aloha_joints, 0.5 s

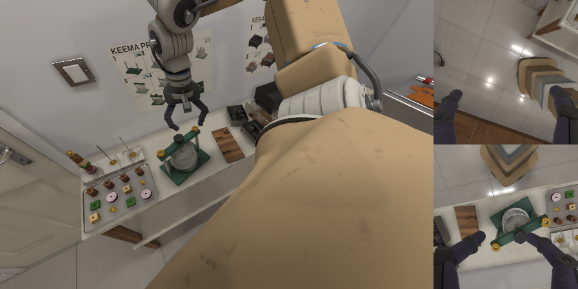R joints 134 44 -122 123 -74 25 115, 327 -304 316, 0 0 -100, 65 76 0, 59, tips 0 -38 146, 0 38 147. L joints -23 140 17 110 -57 36 -131, 346 418 345, 0 0 -100, 0 -100 0, 126, tips 0 75 146, 0 -74 147. Torso joints 647. Base. Head -56 52. Camera 57 -62 660, 34 -51 -79, -83 -56 0
[-0.407, 2.447, 0.290, 1.921, -0.990, 0.629, -2.278, 1.00, 0.000, 0.075, 0.146, 0.000, -0.074, 0.147, 2.331, 0.771, -2.131, 2.154, -1.283, 0.433, 2.003, 0.47, 0.000, -0.038, 0.146, 0.000, 0.038, 0.147, 0.647, 0.000, 0.000, 0.000, -0.980, 0.903]

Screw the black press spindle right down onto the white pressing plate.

done
